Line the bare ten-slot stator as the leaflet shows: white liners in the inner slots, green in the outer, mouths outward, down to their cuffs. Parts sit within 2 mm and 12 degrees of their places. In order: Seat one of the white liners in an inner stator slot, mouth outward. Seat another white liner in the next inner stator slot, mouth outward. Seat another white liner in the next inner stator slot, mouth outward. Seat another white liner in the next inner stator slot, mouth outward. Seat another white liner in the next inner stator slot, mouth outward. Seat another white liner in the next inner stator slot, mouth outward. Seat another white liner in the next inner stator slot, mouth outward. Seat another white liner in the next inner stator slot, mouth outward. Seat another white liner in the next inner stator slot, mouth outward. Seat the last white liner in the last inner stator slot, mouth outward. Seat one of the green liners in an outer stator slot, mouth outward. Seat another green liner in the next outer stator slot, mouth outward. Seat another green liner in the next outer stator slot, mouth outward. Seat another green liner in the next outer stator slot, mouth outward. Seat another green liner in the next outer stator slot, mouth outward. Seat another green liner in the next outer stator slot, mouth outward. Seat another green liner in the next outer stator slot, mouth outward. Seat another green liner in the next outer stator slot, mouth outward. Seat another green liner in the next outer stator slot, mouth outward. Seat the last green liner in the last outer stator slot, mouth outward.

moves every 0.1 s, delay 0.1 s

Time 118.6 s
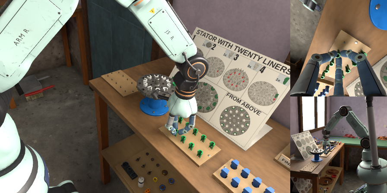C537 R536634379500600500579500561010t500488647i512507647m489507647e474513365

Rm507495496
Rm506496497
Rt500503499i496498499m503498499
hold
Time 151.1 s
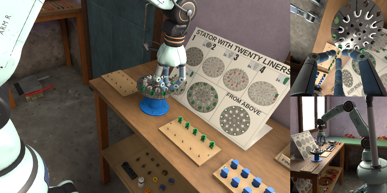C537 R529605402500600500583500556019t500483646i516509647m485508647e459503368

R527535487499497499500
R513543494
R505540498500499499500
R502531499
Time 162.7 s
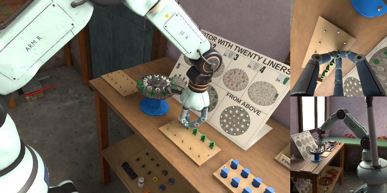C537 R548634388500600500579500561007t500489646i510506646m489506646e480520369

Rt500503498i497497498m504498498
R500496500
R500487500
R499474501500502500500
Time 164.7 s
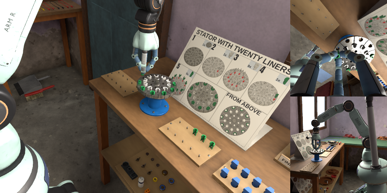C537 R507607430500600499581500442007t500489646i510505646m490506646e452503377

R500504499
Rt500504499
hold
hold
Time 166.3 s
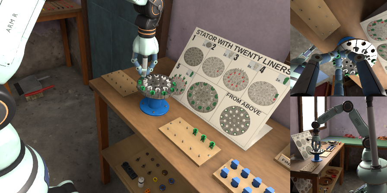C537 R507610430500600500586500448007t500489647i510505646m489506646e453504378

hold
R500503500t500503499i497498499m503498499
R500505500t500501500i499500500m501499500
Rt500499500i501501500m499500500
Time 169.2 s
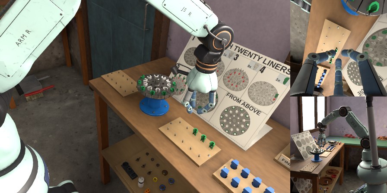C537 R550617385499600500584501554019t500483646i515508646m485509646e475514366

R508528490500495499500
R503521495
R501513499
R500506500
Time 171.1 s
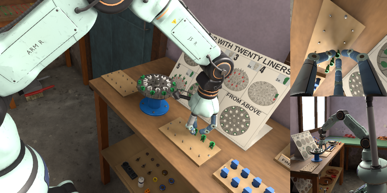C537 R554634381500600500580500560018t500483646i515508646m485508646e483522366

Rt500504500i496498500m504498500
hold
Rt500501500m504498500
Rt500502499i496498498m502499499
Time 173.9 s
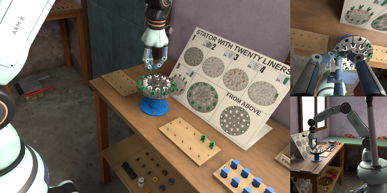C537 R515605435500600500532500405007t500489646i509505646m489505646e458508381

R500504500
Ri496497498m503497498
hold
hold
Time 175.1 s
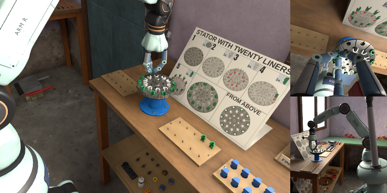C537 R516609435500600500541500409007t500489646i510505646m489506646e459509382

R500503500
hold
hold
hold
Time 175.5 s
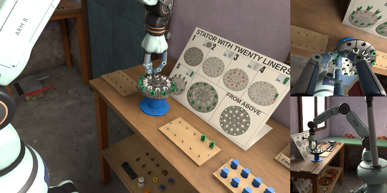C537 R516610435500600500541500409007t500489646i510505646m489506646e459509382

R500503500t500502499i499498499m502498499
R500505500t500500501i499500500m501500500
R500504500t500498500i502501500m498501500
Rt500496500i504502500m496502500
Rt500496499m495503500
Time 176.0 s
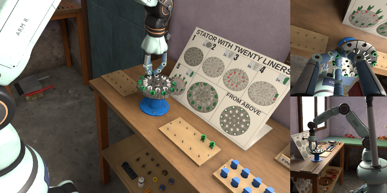C537 R516611435500600500541500409009t500487647i510506647m489506646e459509382

Ri503502500
Rm495503502
Rm494503502
Rm494503503
Rm493503503
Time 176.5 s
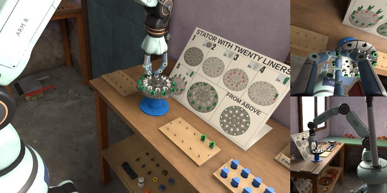C537 R516611435500600500541500409016t500483646i514508647m487507645e459509383

Rm493504503
Rm492504503
hold
Rm491504504
hold
R500499499m491505504
R500491498m490505504
R503484493500498500500
R514480479500493499500i501501500m501500500
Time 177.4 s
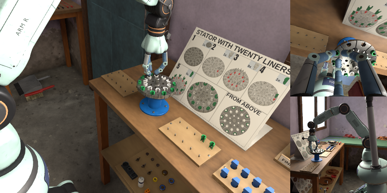C537 R516609435499600500541500409021t500483646i514508647m481510648e459509382

R524482465500485499500m506498498
R530490455499472500500m507497498
R534497450499460500500
R534500449499455500500
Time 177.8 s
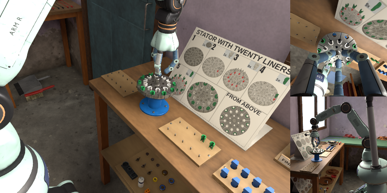C537 R525602422500600500562500422020t500483646i515509647m483510647e460506376

R535502448499451500500
R534508449499450500500
R533516451499450500500
R531524454499450499500
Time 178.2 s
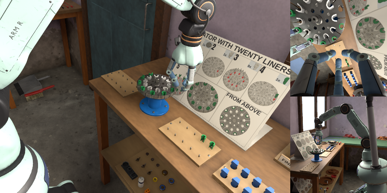C537 R541604400500600500598501481019t500483646i515509647m484509647e467509369

R528529458500454499500
R525530462500462500500
R522530466499472500500
R516530476499484499500
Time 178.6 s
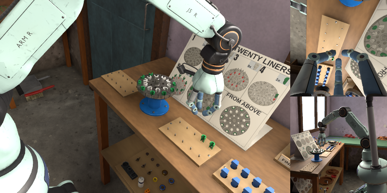C537 R554615381499600501589500547019t500483646i515509647m484509647e478516364

R510528485499492499500
R504521493
R502514498
R500507500
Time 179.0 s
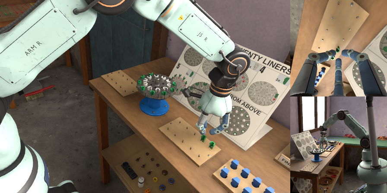C537 R559627374499600500580501560019t500483646i515509647m485509647e485522362

hold
hold
hold
hold
R500506500
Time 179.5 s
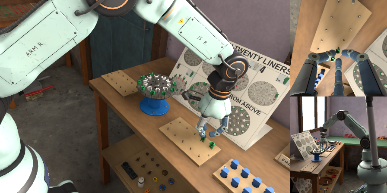C537 R559629374500600500580500560019t500483646i515509647m485509647e485523363

R500512500
R500512500
R500509500
hold
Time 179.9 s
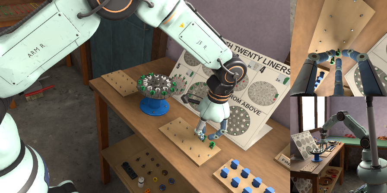C537 R559632374500600500580500560019t500483646i515509647m485509647e486525363

hold
hold
Rt500505500i496497500m505498500
hold
Rt500505500i495497500m505497500
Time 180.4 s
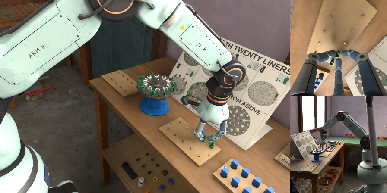C537 R559634374500600500580500560018t500484646i515509647m485508647e487525363

Rt500501500i498499499m502499499
Rt500504498i494497497m506496497
Rt500505497i493496496m507496496
Rt500506497
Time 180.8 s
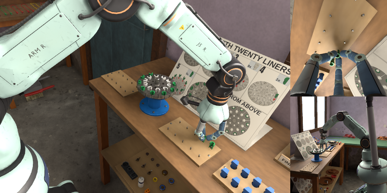C537 R559634374500600500580500560009t500488646i511506646m489506647e487525363

Rt500505498
hold
Rm506496497
R500495500
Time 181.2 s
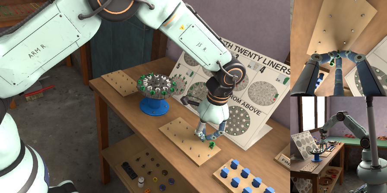C537 R559634374500600500580500560007t500489646i510506646m490506646e487525363

R500486500
R498474505500505500500
R494461513500514500500
R488458523500527500500
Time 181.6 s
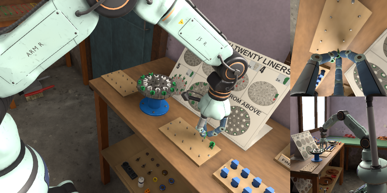C537 R559628375500600500582500558007t500489646i510506646m490506646e484522363

R483465533501541500500
R481473537501549500500
R482475536500552500500
R481477537500555501500
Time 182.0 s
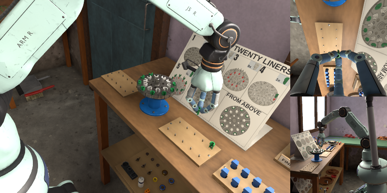C537 R552612387501600500600499506007t500489646i510506646m490506646e475514366

R481481538501555501500
R480487539501554500500
R479492540501555500500
R479497541501554500500
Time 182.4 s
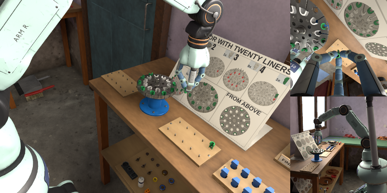C537 R543604404500600500572500431007t500489646i510506646m490506646e468510371

R479499542501555500500
R479500541501549500500
R478500541501541500500
R480503538500530500500
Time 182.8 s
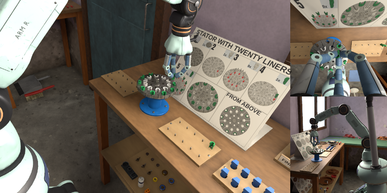C537 R533603422500600500501500400007t500489646i510506646m490506646e465510377

R484508532500518501500
R490512520501508501500
R495513509501503500500
R499510502i495496497m505496497
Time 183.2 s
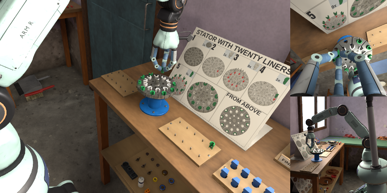C537 R525606435500600500470499404007t500489646i510506646m490506646e463512383

hold
R500501500
hold
hold
hold
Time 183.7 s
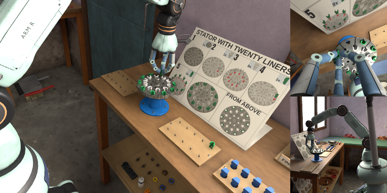C537 R525608435500600500470500405007t500489646i510505646m490506646e464513384

hold
R499501500500499500500
R499502500
R500503500
R500503500
R500503500
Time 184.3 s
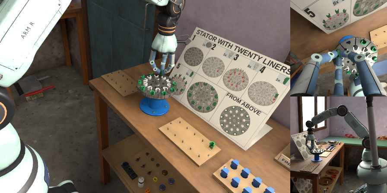C537 R525609435500600500471500404007t500489646i510505646m490506646e464513384

hold
hold
hold
R500502500t500503499i498498499m502498499
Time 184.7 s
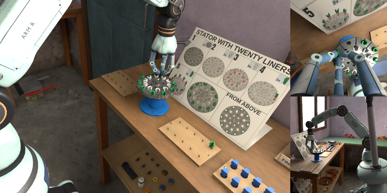C537 R525610435500600500471500404007t500489646i510505646m490506646e464513384

R500504500t500501500i499500500m501500500
R500504500t500498500i502501500m498501500
Rt500496500i504502500m496502500
hold
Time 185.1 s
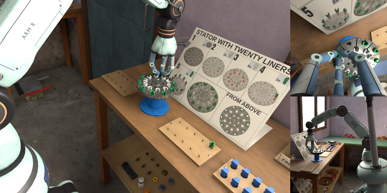C537 R525611435500600500471500404010t500487647i512506646m489507647e464514384

Rt500497500i502501500
Rt500498500i501501500m498501500
Ri501501500
Rt500499500
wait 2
R502492497
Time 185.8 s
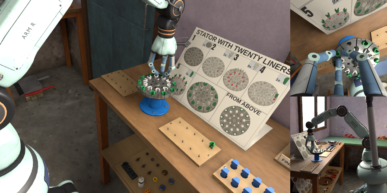C537 R525611435500600500471500404018t500483647i515508646m485508646e464514384

R505484492500498500500
R512483478500487500500
R518488466500474500500
R519493464500461500500
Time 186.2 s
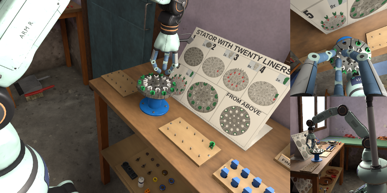C537 R528606431500600500479500402018t500483647i515508646m485508646e464512381

R517498468499453500500
R515500473499449500500
R513501476499447500500
R512501478499447500500
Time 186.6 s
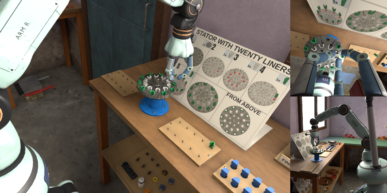C537 R536604417500600500544500410018t500483647i515508646m485508646e466510376

R512500478500448500500
R512500478500448500500
R511502478499448500500
R512504478499447500500
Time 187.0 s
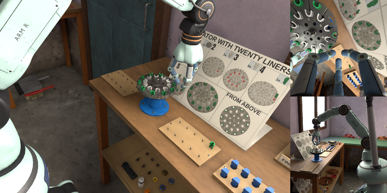C537 R541604407500600500595500468018t500483647i515508646m485508646e468511372

R512505478500447500500
R511506479500448500500
R511507479499448499500
R512508479499447499500
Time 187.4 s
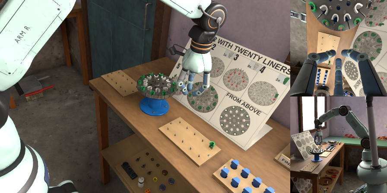C537 R547607398500600500589500546019t500483647i515508646m485508646e471512370

R511509480500448500500
R511510479500448500500
R511510480499449500500
R511510480499448500500
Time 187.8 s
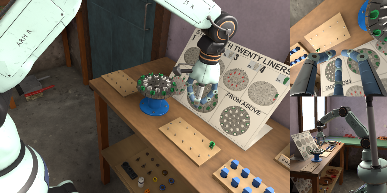C537 R552611389500600501528499596019t500483647i515508646m485508646e475514367

R511510480499448500500
R511510479500448500500
R512511476500449500500
R514514473500452499500
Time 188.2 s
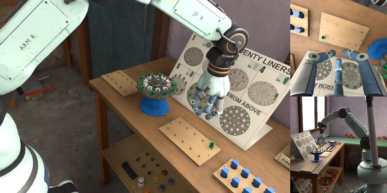C537 R557615380499600500452500588019t500483647i515508646m485508646e480518364

R515517473500459499500
R512521477499471499500
R508523485499484500500
R504520492500493500500
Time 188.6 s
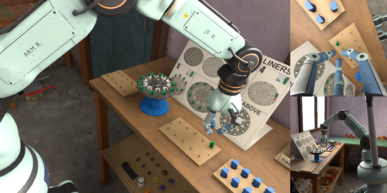C537 R563622369500600500411500545019t500483647i515508646m485508646e486523360

R502514497
R500507499
hold
hold
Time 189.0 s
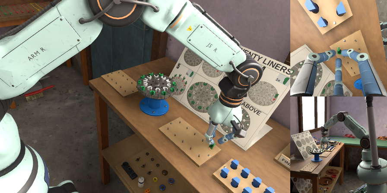C537 R565629367500600500408499539019t500483647i515508646m485508646e488526359

hold
hold
R500506500
R500512500500502500500
R500512500
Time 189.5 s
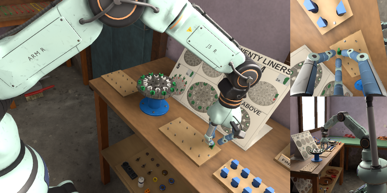C537 R565631367500600500408500540019t500483647i515508646m485508646e489527359

R500509500500501500500
R500505500
hold
hold
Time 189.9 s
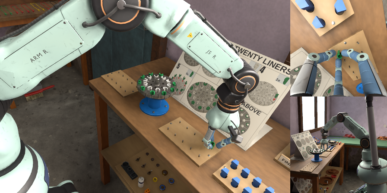C537 R565634367500600500409500541019t500483647i515508646m485508646e490528359

Rt500505500i496498500m504498500
hold
Rt500505500i496498500m504498500
Rt500504500i496498500m504498500
Rt500503499i496498498m504498498
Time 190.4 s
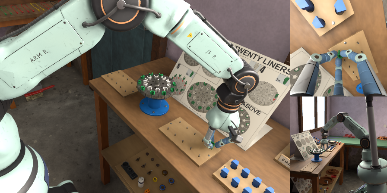C537 R565634367500600500409500541010t500488647i512506647m488507647e490528359

Rt500505497i493496496m507496496
hold
Ri494497497
hold
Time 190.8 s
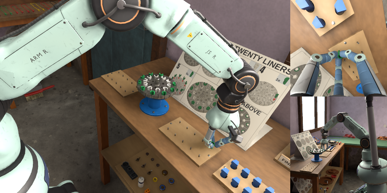C537 R565634367500600500409500541006t500489646i510505646m490505646e490528359

Rm505498497
R500498500
R500490500
R499479502500502500500
